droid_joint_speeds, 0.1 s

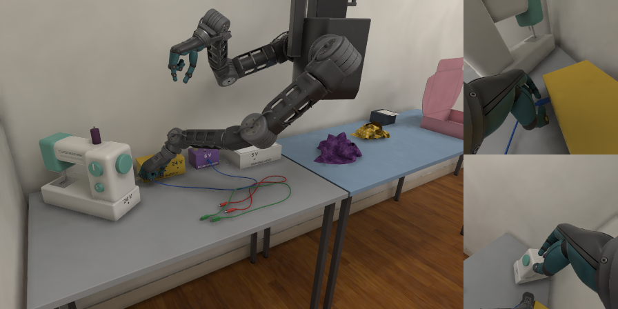R joints 66 0 -54 101 28 -91 41, 519 146 1260, 22 13 -97, 84 48 25, 10, tips 15 29 125, 15 65 125, 6 44 75, -10 41 66. L joints 42 2 -56 51 0 -53 89, 668 11 824, 14 -27 -95, -88 -47 0, 10, tips 17 -29 107, 18 -63 108, 6 -44 66, -10 -42 58. Torso joints 457. Base. Camera 457 1187 1443, -9 -91 -40, -100 10 1

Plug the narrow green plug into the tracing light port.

[0.00, 0.00, 0.00, 0.00, 0.00, 0.00, 0.00, 0.89, 0.000, 0.000, 0.000, 0.000, 0.000, 0.000, 0.000, 0.000, 0.000, 0.000, 0.000, 0.000, 0.00, 0.00, 0.00, 0.00, 0.00, 0.00, 0.00, 0.91, -0.001, -0.016, -0.004, 0.000, 0.000, 0.000, 0.000, 0.008, 0.030, 0.000, 0.007, 0.018, 0.000, 0.000, 0.000, 0.00]
